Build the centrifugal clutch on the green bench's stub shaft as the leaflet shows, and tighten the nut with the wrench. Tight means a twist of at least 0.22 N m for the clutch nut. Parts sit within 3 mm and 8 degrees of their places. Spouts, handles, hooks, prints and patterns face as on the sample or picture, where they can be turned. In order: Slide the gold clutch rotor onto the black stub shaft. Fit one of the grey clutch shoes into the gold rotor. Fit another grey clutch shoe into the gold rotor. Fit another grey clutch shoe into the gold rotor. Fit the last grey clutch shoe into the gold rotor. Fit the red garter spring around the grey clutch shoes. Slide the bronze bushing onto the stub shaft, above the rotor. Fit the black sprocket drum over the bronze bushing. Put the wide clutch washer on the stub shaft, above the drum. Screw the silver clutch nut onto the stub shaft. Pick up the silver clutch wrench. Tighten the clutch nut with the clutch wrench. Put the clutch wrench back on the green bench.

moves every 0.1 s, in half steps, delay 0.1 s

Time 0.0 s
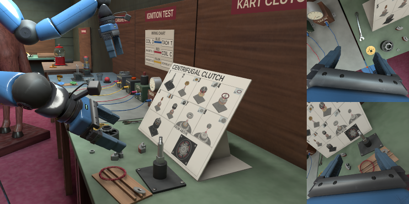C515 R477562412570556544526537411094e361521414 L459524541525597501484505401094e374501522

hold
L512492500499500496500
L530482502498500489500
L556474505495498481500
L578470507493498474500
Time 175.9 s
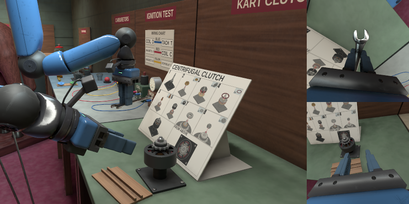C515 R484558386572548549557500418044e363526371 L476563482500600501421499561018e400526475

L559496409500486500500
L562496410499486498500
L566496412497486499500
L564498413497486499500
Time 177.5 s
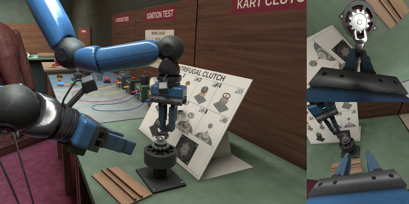C515 R484558386572548550557500418044e363526371 L509568437499600500408499540018e433516462

L500500493500504500500
L500500493500506500500
L499498491
L499498488
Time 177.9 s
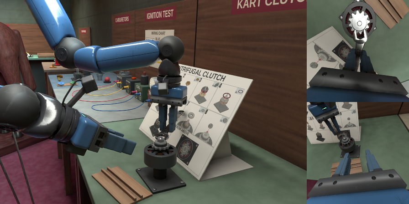C515 R484558386572548550557500418044e363526371 L509569437500600501409499542018e434515461

L499500488
L500500486
L498500482
L497500481
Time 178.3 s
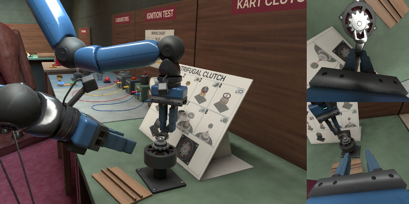C515 R484558387572548550557499418044e363526372 L509568436499600501409499542018e434515461

L497500481497500499500
hold
hold
L498500494
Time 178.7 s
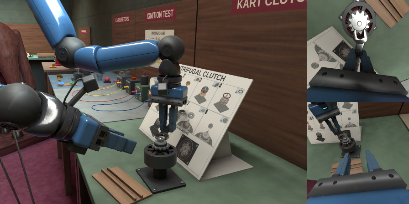C515 R484558387572548549557499418044e363526372 L509568436500600502410499543018e434515461

L499500506
L500500507
hold
hold
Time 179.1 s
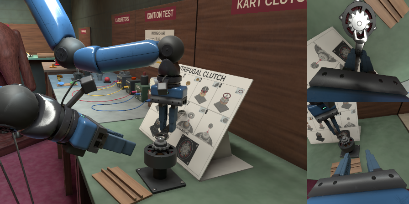C515 R484558385572548549557500418044e363526371 L509569437500600501410500543018e433516461

hold
hold
hold
hold
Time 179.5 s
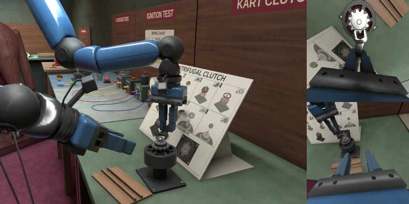C515 R484558386572548549557500418044e363526371 L509569437500600500409500543018e433516462

L501498494500502500500
L502498492499504498500
L500498493
L500498493
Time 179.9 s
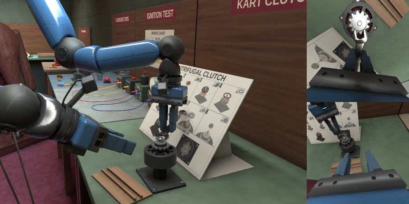C515 R484558386572548550557500418044e363526371 L509569436500600500410500544018e433515461

L502500492
L501500490
L500500486
L498500482498500501500
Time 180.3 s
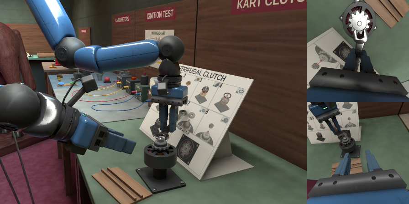C515 R484558386572548550557499418044e363526372 L510568436500600501410500544018e434515461

hold
L496500483
hold
hold
L498500497
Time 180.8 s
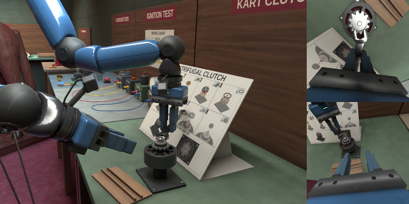C515 R484558387572548549557499418044e363526372 L510568436500600501410499545018e434515461

L501500509
L501500509
hold
hold
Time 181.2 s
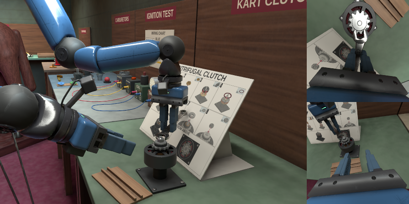C515 R484558385572548549557500418044e363526371 L510569436500600500410500544018e434515461

hold
hold
hold
L498498497
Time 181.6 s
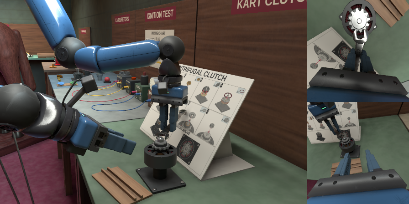C515 R484558386572548549557500418044e363526371 L510569438500600500410500544018e434515462

L497498495500498500500
L497498495
L497498495502498499500
L498498494
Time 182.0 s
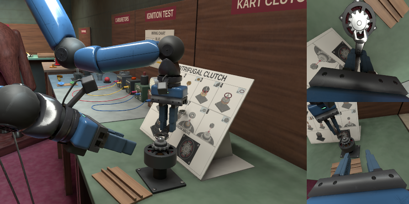C515 R484558386572548550557500418044e363526371 L509568436500600500410500543018e433516461

L501498494
L500500490
L498500487
hold
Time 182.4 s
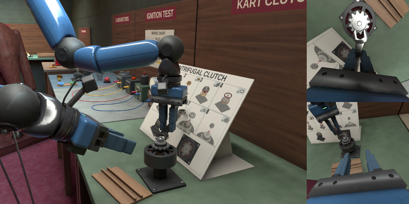C515 R484558386572548550557499418044e363526372 L509568436500600501410500543018e434515461

hold
hold
L498500501
L502500513
L502500513
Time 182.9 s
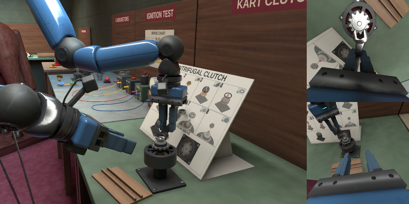C515 R484558386572548549557500418044e363526371 L509569437500600500410500543018e433516462

L500498507
hold
hold
hold
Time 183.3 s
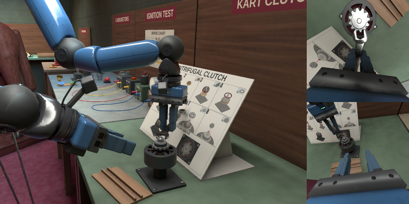C515 R484558386572548549557500418044e363526371 L509568438500600500410500543018e433516462

hold
L499500491500502500500
L497500485
L498498487500502500500
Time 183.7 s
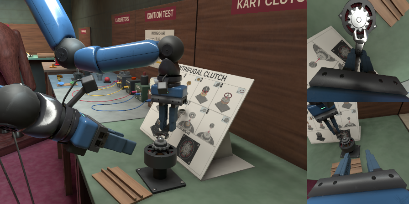C515 R484558386572548550557500418044e363526371 L509569437500600500410500544018e433516462

L499498491
L499498491
L499498488
L500498486
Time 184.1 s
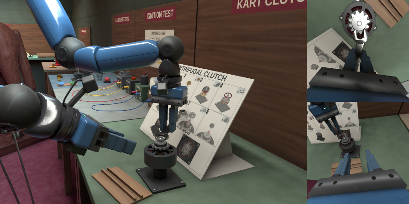C515 R484558386572548550557499418044e363526372 L509569436500600501410500544018e434515461

L498498482
L495498482
hold
hold
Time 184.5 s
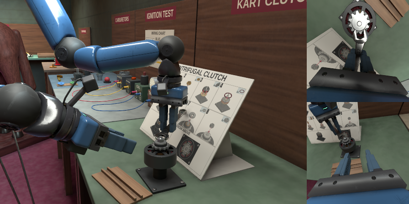C515 R484558387572548550557499418044e363526372 L509568436500600502410500544018e434515461

hold
L498500497
L500500507
L500498507
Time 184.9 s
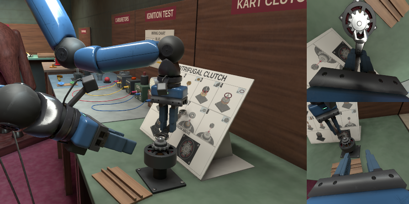C515 R484558386572548549557500418044e363526371 L509569437500600500410500544018e434515461

L501498504
L501498504
hold
hold
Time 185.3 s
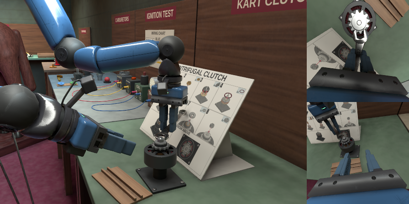C515 R484558386572548549557500418044e363526371 L510569437500600500410500544018e434515462

hold
hold
hold
hold
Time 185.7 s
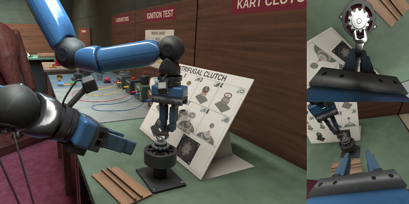C515 R484558386572548550557500418044e363526371 L510569437500600500410500544018e434515462

hold
L499498503
hold
L498498497
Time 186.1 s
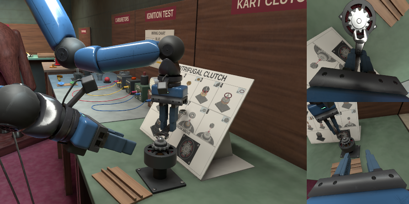C515 R484558386572548550557500418044e363526371 L510568438500600500410500544018e434515462

L496498491501498502500
L495498489501496502500
L497498492
L499500491
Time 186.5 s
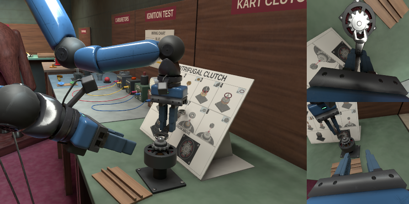C515 R484558386572548550557500418044e363526371 L509568437499600501409499542018e434515461

L501500490
L501500487
L499500484499500498500
L495500482
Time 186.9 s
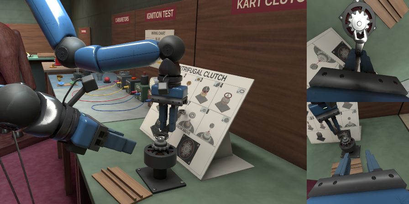C515 R484558387572548550557499418044e363526372 L509568436499600501410499543018e434515461

hold
hold
hold
L499500496
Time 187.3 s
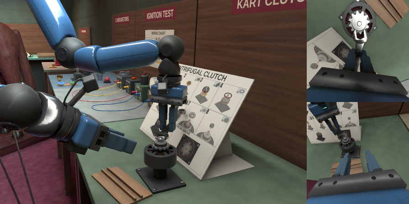C515 R484558387572548549557499418044e363526372 L509568436500600502410499543018e434515461

L500500507
L501500509
hold
hold
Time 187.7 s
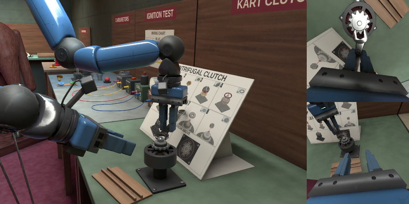C515 R484558385572548549557500418044e363526371 L509568437500600500410500543018e434516461

hold
hold
hold
L498498501
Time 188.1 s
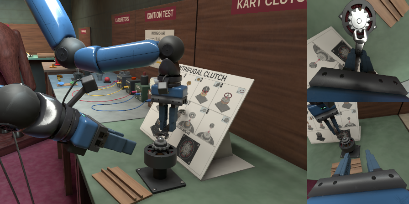C515 R484558386572548549557500418044e363526371 L509568438500600500410500543018e433515462

hold
hold
hold
L498500494500502500500
L498500487
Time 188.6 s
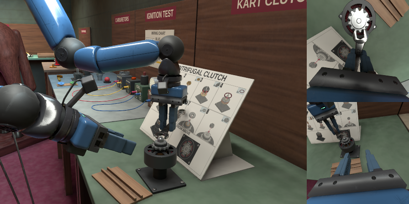C515 R484558386572548550557500418044e363526371 L509568438500600500410500543018e433516462

L498498487
L499498488
L499498488
L501498487
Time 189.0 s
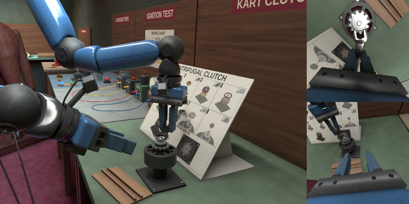C515 R484558386572548550557499418044e363526372 L509569437500600501410499543018e434515461

L499498484
L497498481
hold
L497500481
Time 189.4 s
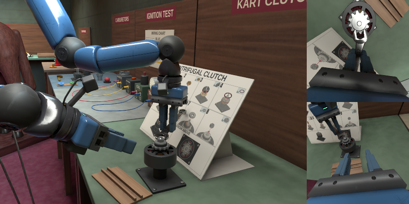C515 R484558387572548550557499418044e363526372 L509568436500600502410499543018e434515461

hold
hold
L498500494
L501500504
L500500507
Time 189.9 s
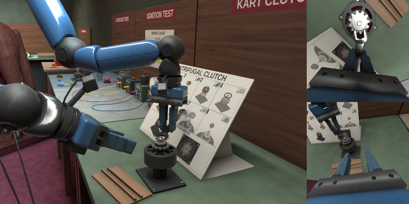C515 R484558386572548549557499418044e363526371 L509569437500600501410499544018e434515461

hold
hold
hold
hold
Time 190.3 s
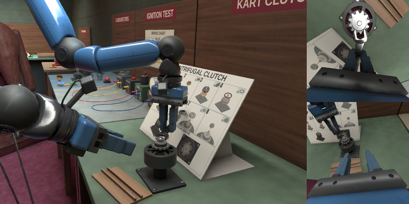C515 R484558385572548549557500418044e363526371 L509569437500600500410500544018e434515461

L497498495492496503500
L493496490487492506500
L494496492
L498498494
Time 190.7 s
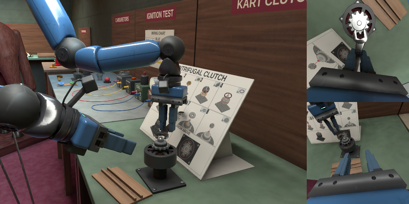C515 R484558386572548550557500418044e363526371 L509568436497600494408500540018e434515462

L501500494
L501498494
L500498493
L497498492
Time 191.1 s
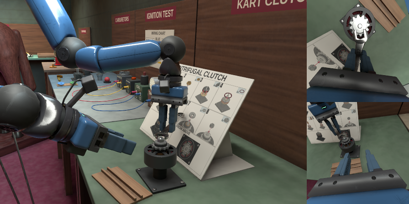C515 R484558386572548550557500418044e363526371 L509568435497600494408499540018e434515462

L497498492
hold
hold
hold
